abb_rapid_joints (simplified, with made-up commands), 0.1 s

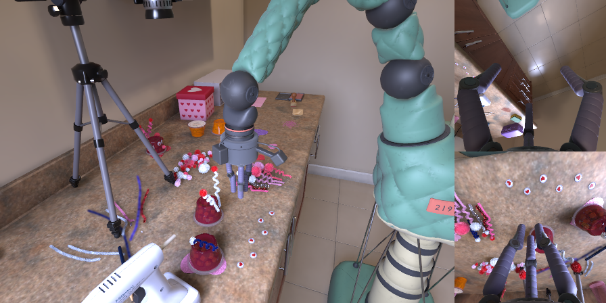R joints 42 6 29 88 -22 43 36, 385 -529 86, 1 -1 -100, 90 44 0, 20. L joints -34 29 8 83 -17 72 41, 491 -63 292, 0 0 -100, 0 100 0, 102. Torso joints 295. Camera 878 -346 482, -80 -35 -48, -38 93 -4
T_ROB_R: MoveAbsJ [41.6,6.4,29.5,88.5,-21.9,43.4,36.4], v10, fine, tool0;
T_ROB_R: g_MoveTo 19.9;
T_ROB_L: MoveAbsJ [-34.1,29.4,8.5,82.8,-17.4,71.8,41.4], v10, fine, tool0;
T_ROB_L: g_MoveTo 102.0;
Set_torso [295.3];

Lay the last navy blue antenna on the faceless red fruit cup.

T_ROB_R: MoveAbsJ [50.4,2.6,30.5,93.0,-20.2,39.4,29.1], v400, fine, tool0;
T_ROB_L: MoveAbsJ [-34.1,29.4,8.5,82.7,-17.4,71.7,41.4], v10, fine, tool0;
